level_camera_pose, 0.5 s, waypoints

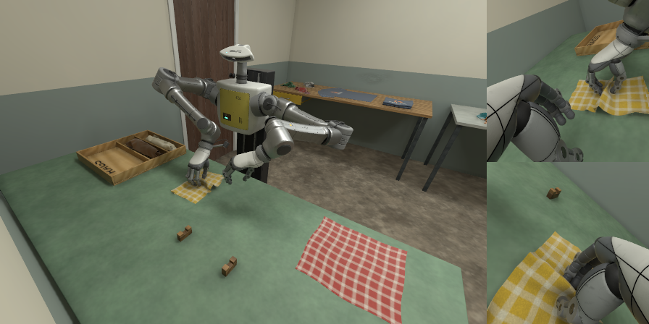R -176 575 824, -1 100 -3, -47 -3 -88, 21, tips 17 38 130, 24 72 134, 6 78 134, -11 79 132. L -8 477 714, -16 96 24, 98 13 15, 43, tips 14 -21 134, 25 -80 136, 6 -80 135, -11 -81 131. Base. Camera 1410, 1 50 87, 100 -3 0
R456644456499600497453497412021t500500500i500500500m500500500r500500500 L498619429484596524598513515043t500500500i500500500m500500500r500500500 B500500500

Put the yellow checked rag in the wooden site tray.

R456644456499600497453497412038t498488503i501506501m500500502r500498500 L498619429484596523598512515044m500499500
